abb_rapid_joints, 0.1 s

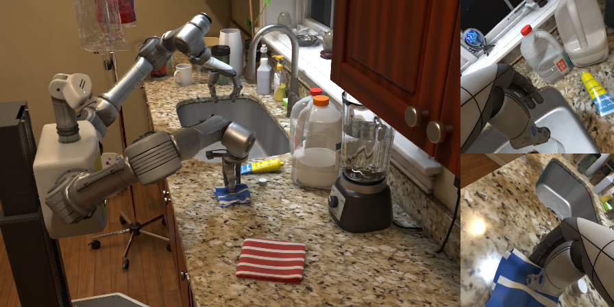R joints -57 146 74 112 143 -47 -39, 522 -143 932, -1 -3 -100, 9 100 -3, 19, tips 16 32 134, 25 67 136, 6 68 135, -11 68 131. L joints 112 60 -62 95 -91 95 -123, 563 101 1133, 2 0 -100, -100 6 -2, 40, tips 14 -23 134, 25 -79 135, 6 -79 135, -11 -79 131. Torso joints 514. Camera 235 -1498 1730, 19 88 -44, 97 -22 -3
T_ROB_R: MoveAbsJ [-57.5,145.5,73.6,111.9,142.9,-47.3,-38.7], vmax, fine, tool0;
T_ROB_R: g_MoveTo 19.3;
T_ROB_R: Set_thumb [15.5,32.2,134.3];
T_ROB_R: Set_index [24.8,67.4,135.6];
T_ROB_R: Set_middle [6.5,67.9,135.4];
T_ROB_R: Set_ring [-11.2,67.8,131.4];
T_ROB_L: MoveAbsJ [112.0,60.4,-62.1,94.6,-91.5,94.6,-123.2], vmax, fine, tool0;
T_ROB_L: g_MoveTo 40.5;
T_ROB_L: Set_thumb [14.0,-22.5,134.0];
T_ROB_L: Set_index [25.1,-79.2,134.9];
T_ROB_L: Set_middle [6.2,-79.2,135.0];
T_ROB_L: Set_ring [-11.2,-79.2,131.3];
Set_torso [514.0];

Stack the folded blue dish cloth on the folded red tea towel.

T_ROB_R: MoveAbsJ [-57.7,145.2,73.6,111.9,142.9,-47.5,-39.0], vmax, fine, tool0;
T_ROB_R: g_MoveTo 10.7;
T_ROB_R: Set_thumb [16.5,36.2,134.3];
T_ROB_R: Set_index [24.8,61.4,135.6];
T_ROB_R: Set_middle [6.5,62.9,135.5];
T_ROB_R: Set_ring [-11.2,62.8,131.4];
T_ROB_L: g_MoveTo 40.7;
T_ROB_L: Set_thumb [14.1,-22.0,133.5];
T_ROB_L: Set_index [24.4,-80.0,135.1];
T_ROB_L: Set_middle [6.9,-79.0,134.6];
T_ROB_L: Set_ring [-11.1,-78.6,131.8];
